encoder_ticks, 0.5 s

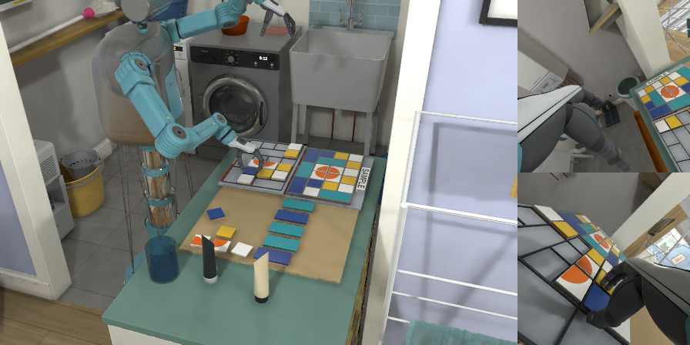R joints 46 46 -81 116 5 -81 93, 441 -213 48, 16 -5 -99, 95 -27 16, 55, tips 14 12 124, 21 81 125, 4 82 125. L joints 103 9 -54 72 55 -108 49, 538 62 497, 0 0 -100, -100 0 0, 96, tips 15 12 123, 21 -106 124, 4 -106 125. Torso joints 496. Base. Camera 550 -1942 1084, -4 85 -52, 100 4 -1
2574,2577,1122,3367,2101,1125,3108,55,14,12,124,21,81,125,4,82,125,3217,2153,1429,2871,2669,814,2606,96,15,12,123,21,-106,124,4,-106,125,496,0,0,2048

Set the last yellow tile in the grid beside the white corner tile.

2590,2690,1128,3412,2154,1192,3094,71,15,3,124,21,90,125,4,90,125,3216,2153,1429,2873,2669,814,2608,96,15,12,123,21,-106,124,4,-106,125,497,0,0,2048
